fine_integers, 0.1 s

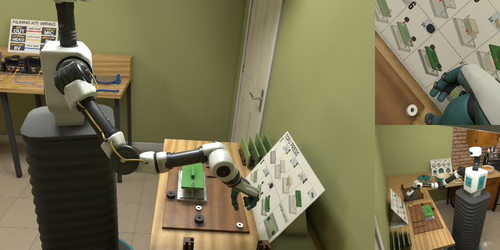R 563 -490 113, 2 -2 -100, 100 5 1, 27, tips 15 26 125, 24 68 126, 6 68 125, -10 40 66, -21 39 60. Base. Camera 109 -1273 816, 26 87 -42, 96 -26 6
56264,-48961,11280,21476,22555,-82,2658,1545,2633,12454,2416,6798,12578,617,6785,12531,-965,4035,6591,-2150,3941,5956,0,0,0

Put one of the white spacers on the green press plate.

56656,-48672,9871,21476,22556,-74,3345,1545,2233,12454,2416,7098,12578,617,7085,12531,-965,4034,6558,-2129,3943,5961,-5,19,2
